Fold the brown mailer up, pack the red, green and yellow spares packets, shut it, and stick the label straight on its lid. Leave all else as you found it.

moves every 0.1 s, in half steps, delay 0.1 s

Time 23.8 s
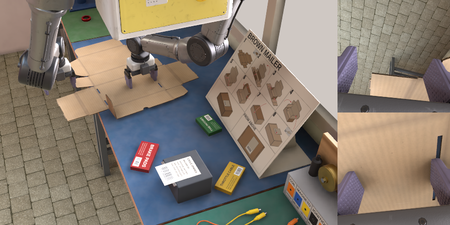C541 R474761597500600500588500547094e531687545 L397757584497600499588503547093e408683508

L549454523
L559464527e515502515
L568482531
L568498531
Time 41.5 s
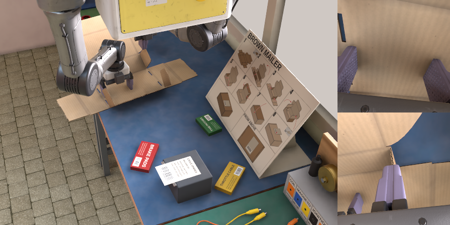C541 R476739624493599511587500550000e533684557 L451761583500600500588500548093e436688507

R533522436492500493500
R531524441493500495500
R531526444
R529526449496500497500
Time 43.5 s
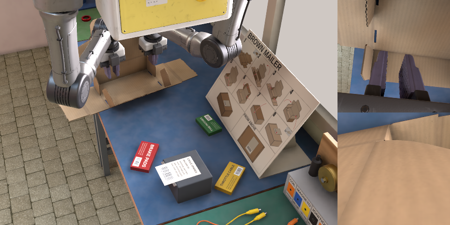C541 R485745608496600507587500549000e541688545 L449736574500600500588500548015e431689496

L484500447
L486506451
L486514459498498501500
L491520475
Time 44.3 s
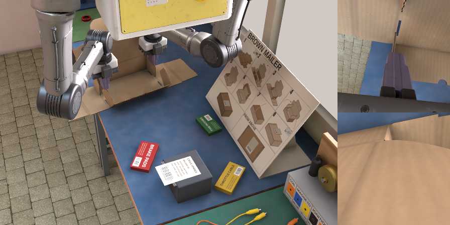C541 R485745608496600507587500549000e541688545 L443740564500600500587500550000e427689483

L484518529
L486520528
L486520528
L488524527
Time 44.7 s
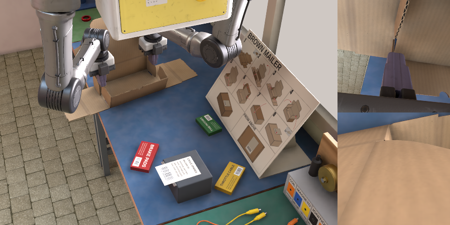C541 R485745608496600507587500549000e541688545 L440743571500600500587500550000e426689490

L489524525
L493520513
L499514503
hold
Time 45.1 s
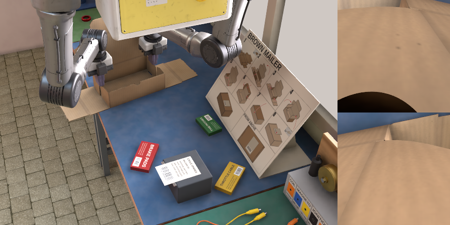C541 R485745608496600507587500549000e541688545 L437746576500600499587500550000e425688496

hold
R503498496497500499540
R505486493496500497500
R511484487493500495500
R514494481487500493500
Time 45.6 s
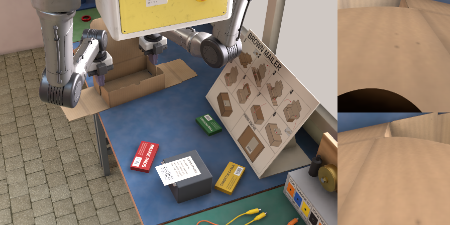C541 R485744608497600506587500549000e541688545 L438746576500600500587500550000e426689496

R513518486490500494500
R504542495 L499510498500500500500
R500570500
R499586498
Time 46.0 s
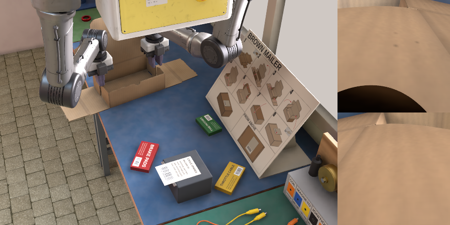C541 R487749605500600500587500549028e540688545 L438746576500600500587500550000e426688496

R502566495
R504532491
R503510494
hold
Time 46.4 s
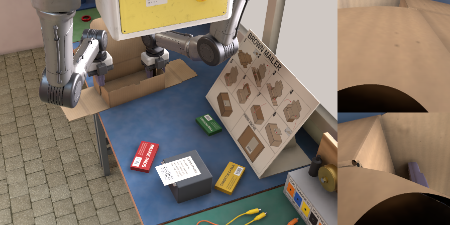C541 R487760604500600500587500550040e539688546 L438746576500600500587500550000e426688496

hold
R502504495500500500460
hold
hold
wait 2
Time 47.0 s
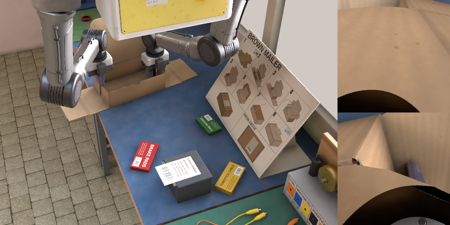C541 R487760604500600500587500550034e539688546 L438746576500600500587500550000e426688496

hold
hold
hold
hold
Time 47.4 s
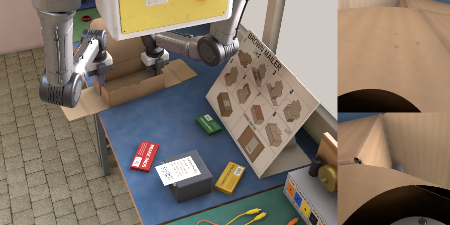C541 R487760604500600500587500550003e539688546 L438746576500600500587500550000e426688496

L485476485503500494540e477498479
L467448473508500486540
L442462457514500476540
L429494446516500468540
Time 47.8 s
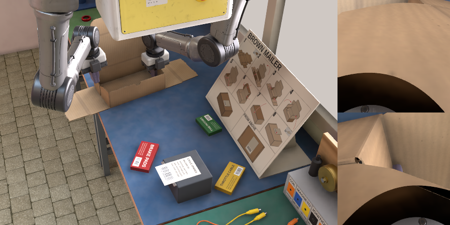C541 R487760604500600500587500550003e539688546 L433739572507600504587491549000e421688491

L416506437520500466540
L417506438522500465540
L417508438521500463540
L418512440519500464535
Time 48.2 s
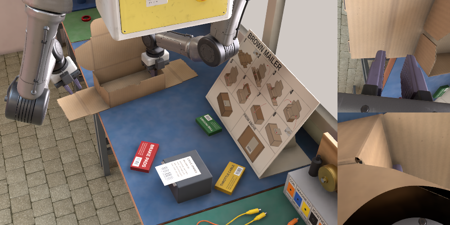C541 R487760604500600500587500550003e539688546 L415740559533593519580462546029e409683472

L428536449520500466500
L445562462519500469500
L467586477516500471500
L482596487514500476500
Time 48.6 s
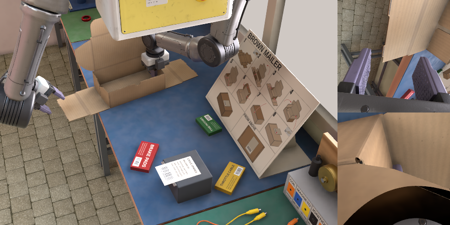C541 R487760604500600500587500550003e539688546 L401750549554578531568437539060e402678465

L492590493513500482500
L492578493508500486500
L495566496507500487500
L522536511509500483500
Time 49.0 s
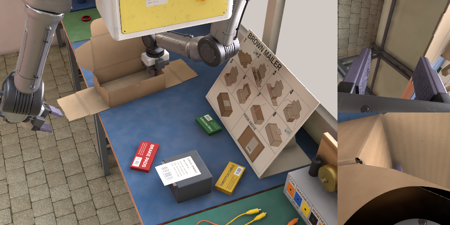C541 R487760604500600500587500550003e539688546 L398769547565566537557425533060e404682479

L545502523509500483500
L538472518502500495500
L516450507493500508500
L508440502491500517500
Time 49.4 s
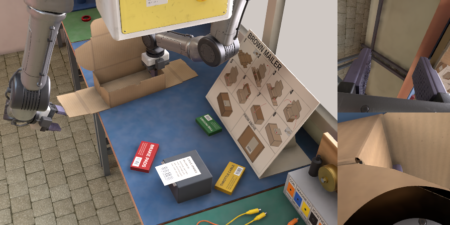C541 R487760604500600500587500550003e539688546 L405767551569560540552420530059e407684485

L515440506489500518500
L523446512492500514500
L533454518
L547472526505500493500
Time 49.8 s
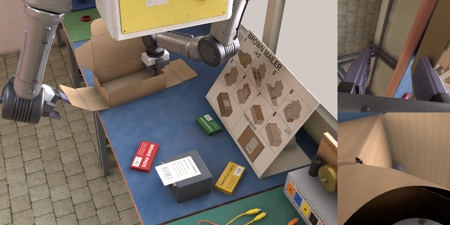C541 R487760604500600500587500550003e539688546 L408754553562570535561429535059e406682471

L560488533512500480500
L569500537514500476500
L562504534512500480500
L561504535508500486500
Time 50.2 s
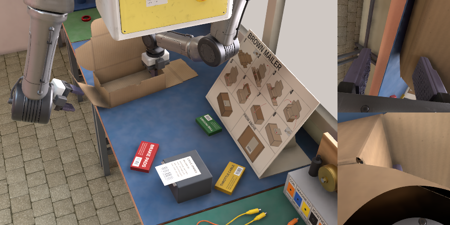C541 R488760604500600500587500550003e539688546 L420752560570558540551419529059e411684473

L557502532505500493500
L540490523499500503500
L523478512494500510500e511500491
L518474511487500518500e505498488
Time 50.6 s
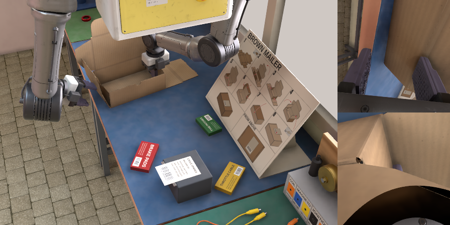C541 R488760604499600500587500550003e539688546 L430750565572556541548417528059e417686477

R501504497501500497500 L520476512486500524500
L520478512485500527500
L526480513485500527500
L528484517486500524500
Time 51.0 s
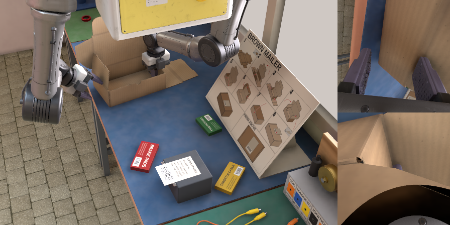C541 R487760604498600499587502550003e539688546 L434745568560572534563431536059e418686475

L534488520488502523500
L537492521486502524500
L542494522486500524500
L543498524485500527500
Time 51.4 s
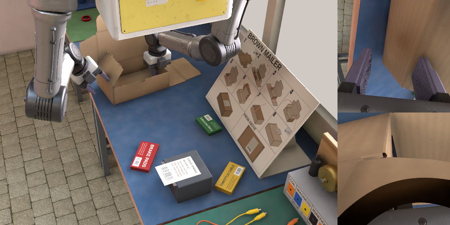C541 R488760605497600499587503549006e540688546 L439743570544586525575449543058e420687478

L540502526485500527500
L521510513483500528500
L505514502483500528500
L501516497485500527500
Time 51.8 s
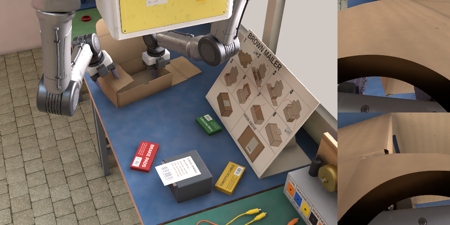C541 R488760605500600500588500548005e539688546 L445743574526595515583470548059e425688486

L500520496484502525500
L499530494482502529500
L497536495482500529500
L497528495487500518500
